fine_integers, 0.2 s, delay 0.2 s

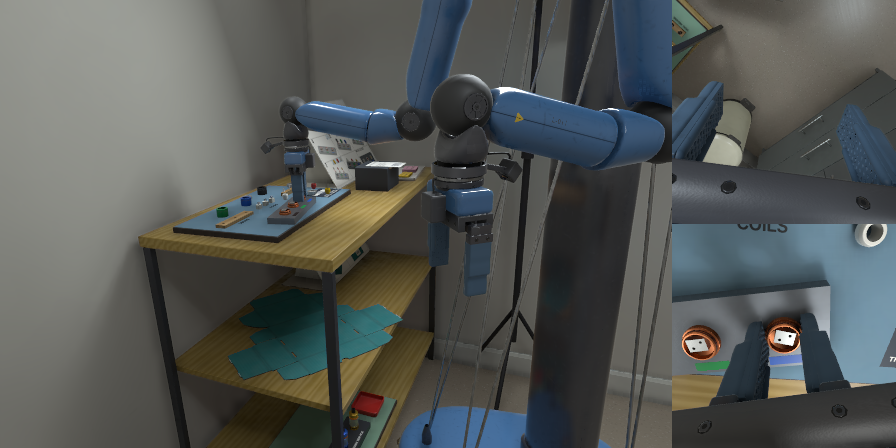R 398 -453 904, 0 0 -100, -37 -93 0, 28. L 288 215 939, 0 0 -100, 0 100 0, 94. Base. Camera 578 749 1200, -21 -93 -30, -97 24 -5
39841,-45339,90417,-30846,5857,-30,2833,28784,21534,93865,0,-31410,-4,9400,0,0,0

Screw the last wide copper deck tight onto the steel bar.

39832,-45366,90457,-31395,-834,-24,4333,28776,21548,93865,0,-31414,-1,9400,3,-1,3
